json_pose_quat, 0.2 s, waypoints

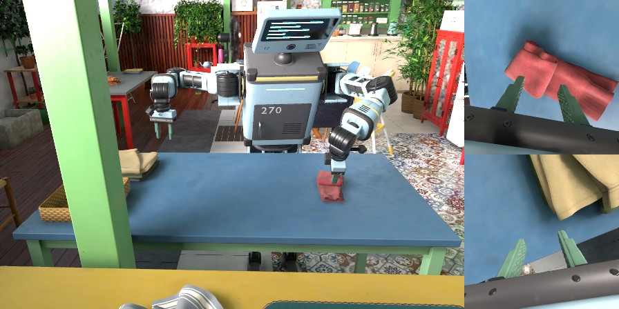R 160 -545 129, 1 -1 -100, -30 -95 0, 52. L 488 140 72, -50 9 -86, 85 -14 -51, 55. Base. Camera 1696 -282 663, -92 3 -38, 3 100 -2
{"right": {"position": [0.160, -0.545, 0.129], "rotation": [0.003, 0.988, -0.154, 0.006], "gripper": 0.052}, "left": {"position": [0.488, 0.140, 0.072], "rotation": [0.202, -0.736, -0.624, 0.166], "gripper": 0.055}, "base": [0.000, 0.000, 0.000]}

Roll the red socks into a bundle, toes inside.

{"left": {"position": [0.480, 0.140, 0.084], "rotation": [0.171, -0.757, -0.616, 0.138]}}
